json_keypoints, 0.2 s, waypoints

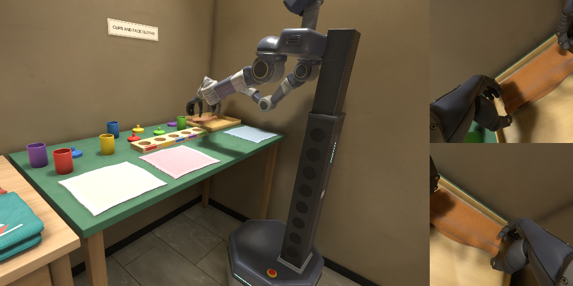R 688 -226 72, -4 4 -100, 100 0 -4, 48, tips 15 15 125, 21 78 126, 4 79 125, -12 79 122, -28 81 110. L 679 -24 74, -4 -4 -100, -100 0 4, 48, tips 15 -15 125, 21 -78 125, 4 -79 125, -12 -79 121, -27 -81 109. Base. Camera -379 1089 417, 59 -74 -33, -77 -64 7
{"right": {"points": [692.2, -230.8, 192.1, 653.7, -226.0, 73.6, 721.9, -226.1, 71.0], "thumb": [15.1, 15.3, 124.7], "index": [21.4, 78.5, 125.7], "middle": [4.0, 78.6, 125.4], "ring": [-12.5, 78.8, 121.7], "little": [-27.7, 80.9, 109.5]}, "left": {"points": [683.6, -18.4, 193.5, 644.9, -23.6, 75.0, 713.2, -23.7, 72.5], "thumb": [14.8, -14.9, 124.6], "index": [21.2, -77.9, 125.2], "middle": [4.1, -78.5, 125.1], "ring": [-12.2, -78.6, 121.5], "little": [-27.5, -80.9, 109.1]}, "base": [0.0, 0.0, 0.000]}

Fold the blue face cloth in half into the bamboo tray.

{"right": {"points": [646.8, -233.5, 211.9, 603.9, -228.6, 94.9, 671.8, -228.7, 89.7], "thumb": [15.3, 15.8, 124.5], "index": [21.4, 78.6, 125.7], "middle": [4.0, 78.6, 125.8], "ring": [-12.4, 79.3, 121.7], "little": [-27.4, 80.4, 109.6]}, "left": {"points": [651.7, -22.3, 213.3, 609.3, -27.4, 96.1, 677.2, -27.7, 91.3], "thumb": [15.0, -15.2, 123.8], "index": [21.2, -78.0, 125.2], "middle": [4.2, -78.7, 124.8], "ring": [-12.1, -78.7, 121.4], "little": [-27.4, -81.0, 109.0]}, "base": [-0.5, 0.1, 0.000]}
